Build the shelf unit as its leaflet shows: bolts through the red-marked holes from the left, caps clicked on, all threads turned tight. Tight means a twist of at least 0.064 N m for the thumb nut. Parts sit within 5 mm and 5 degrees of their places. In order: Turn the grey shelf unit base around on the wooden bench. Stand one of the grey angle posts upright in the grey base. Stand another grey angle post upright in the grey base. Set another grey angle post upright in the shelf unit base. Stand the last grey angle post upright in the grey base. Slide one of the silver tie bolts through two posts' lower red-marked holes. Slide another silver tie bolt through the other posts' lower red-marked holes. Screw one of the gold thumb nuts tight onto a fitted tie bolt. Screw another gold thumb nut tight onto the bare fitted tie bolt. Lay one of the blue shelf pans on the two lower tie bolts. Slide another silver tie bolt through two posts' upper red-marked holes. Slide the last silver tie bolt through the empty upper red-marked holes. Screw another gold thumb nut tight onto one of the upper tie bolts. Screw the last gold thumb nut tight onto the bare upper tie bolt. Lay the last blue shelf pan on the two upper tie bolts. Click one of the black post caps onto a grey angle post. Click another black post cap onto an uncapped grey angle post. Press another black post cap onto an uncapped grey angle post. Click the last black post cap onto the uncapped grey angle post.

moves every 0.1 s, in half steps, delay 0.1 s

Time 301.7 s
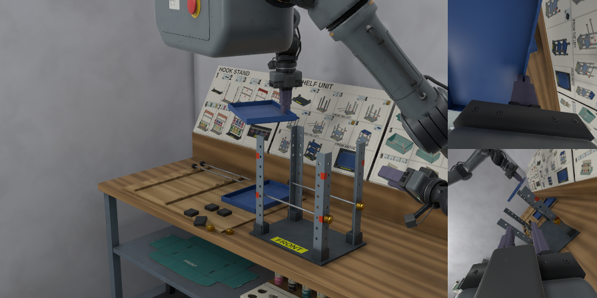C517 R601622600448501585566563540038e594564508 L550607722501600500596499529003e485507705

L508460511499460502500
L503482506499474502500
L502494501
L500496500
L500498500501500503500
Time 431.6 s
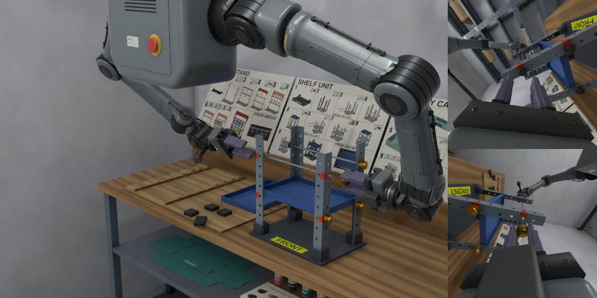C517 R577626606433500575471408474024e587552522 L518626672567500426547578542037e414568727

hold
hold
hold
hold
hold
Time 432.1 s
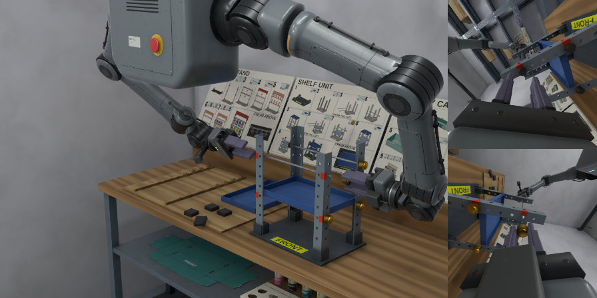C517 R577626606433500575471408474024e586552522 L518626672567500426547578542037e414568727

R494500506 L506500494
R490500511 L510500489
R489500512 L511500488
R492500511 L510500489
R494500508 L506500492
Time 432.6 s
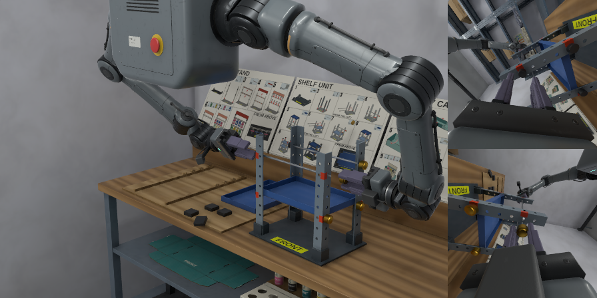C517 R575627608433500575471408474024e587552522 L520626670567500426547578542037e415569727

hold
hold
hold
R494500503 L506500492
R485500508500502500500 L511502483500502500500
R479500509 L515502481500504500500
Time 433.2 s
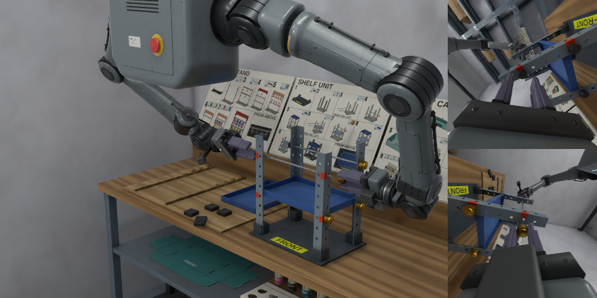C517 R574627609433500575471408474024e587552522 L521626668567500426547578542037e416570726

R482500509500502500500 L515502481
R490498506 L514500482
L513500484
hold
hold
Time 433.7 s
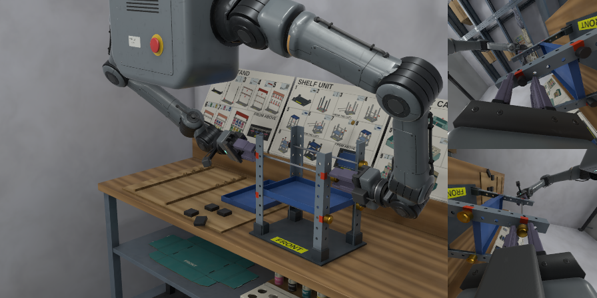C517 R570626611434500575471408475024e586552521 L525627663566500424548578541037e419573725

hold
L500500500500500500463
R500500500
hold
hold
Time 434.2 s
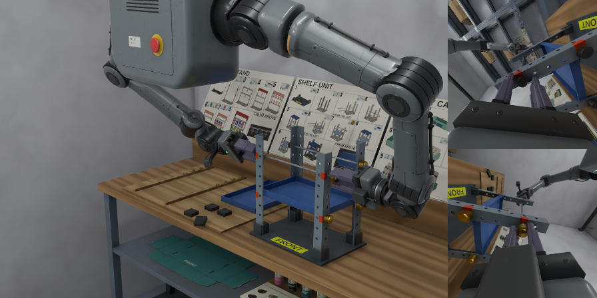C517 R571626611434500575471408475024e586552521 L525627663566500424548578541033e419574725

hold
hold
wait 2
R496500503 L502500496
R494502506 L505500496
R494502506
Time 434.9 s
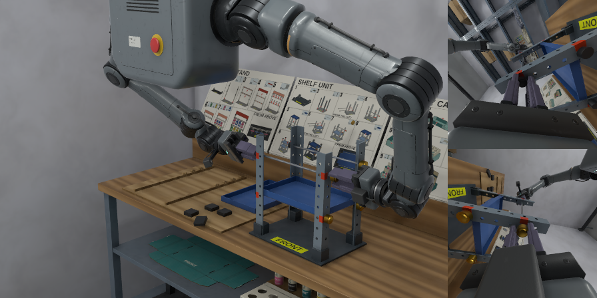C517 R570627612434500575471408475024e586553522 L526627662566500425548578541019e420574725

R494500506
R494498508
R494500508
R497500505 L501500498
hold
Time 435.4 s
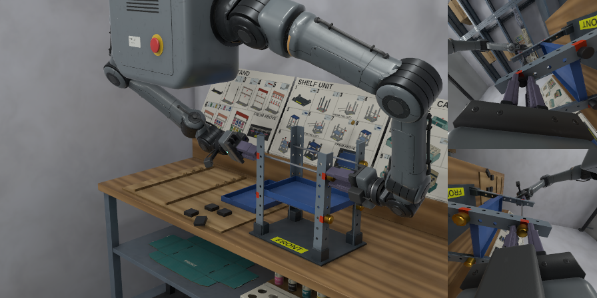C517 R569627613434500575471408475024e586553522 L526627662566500425547578541019e420574725

hold
R499500502469502538500 L501500498532500465500
R499500502437502573500 L499500497563500427500
R497502501426500585500 L499500497574500415500
R499502502425500587500 L501500498574500415500e518486517
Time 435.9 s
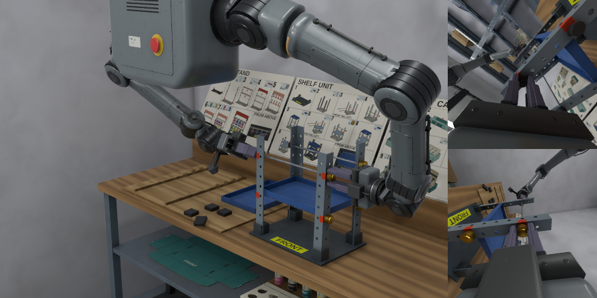C517 R569627613435500576514402512024e585554521 L526627662566500425572531563019e421573727

R499502502425500587500 L501500498574500415500
R497502501426500585500 L501500498574500415500
R497502501426500585500 L501500498574500415500
R497502501425500587500 L501500498575500413500
R497502501425500587500 L501500498574500415500
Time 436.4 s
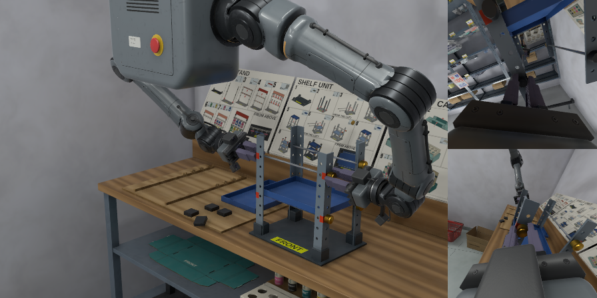C517 R569627613434500575569460560024e583557519 L526627662566500424559438551019e424570729

R497502501426500585500 L501500498574500415500e520486513
R497502501426500585500 L501500498574500415500
R497502501426500585500 L503500499574500415500
R497502501425500587500 L501500498574500415500
R497500501425500587500e491514500 L501500498574500412500
